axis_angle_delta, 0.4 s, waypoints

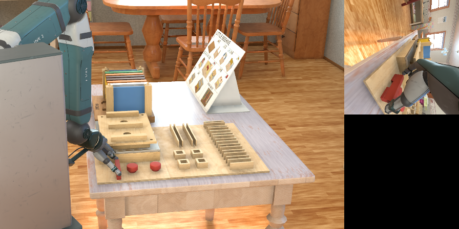R 245 -456 41, -28 -56 -78, 90 -44 0, 61, tips 15 -5 124, 15 98 126, 6 44 74. Base. Camera -1045 296 804, 74 -56 -37, -59 -81 2

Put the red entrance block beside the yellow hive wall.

position: -0.1 0.0 -0.4; rotation: -0.93 0.27 -0.25 0.1; gripper: 5.7; thumb: 0.0 0.5 0.0; index: 0.0 -0.4 0.0; middle: 0.0 0.0 0.0
base: 0.0 0.0 0.0
